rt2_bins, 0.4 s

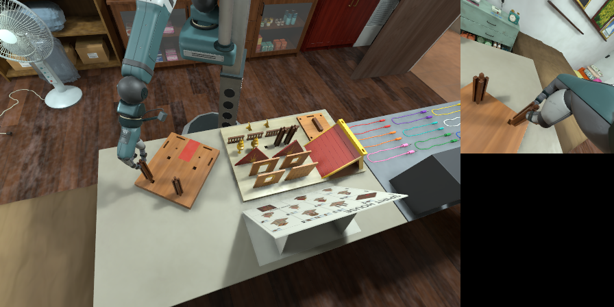R 129 735 969, -11 2 -99, 26 96 -1, 6, tips 16 31 124, 16 58 126, 7 45 63. Base. Camera -167 1047 1588, 1 -55 -84, -99 -14 8

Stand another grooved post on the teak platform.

0 128 129 124 128 128 128 255 128 123 129 127 133 130 128 128 128 128 128 128
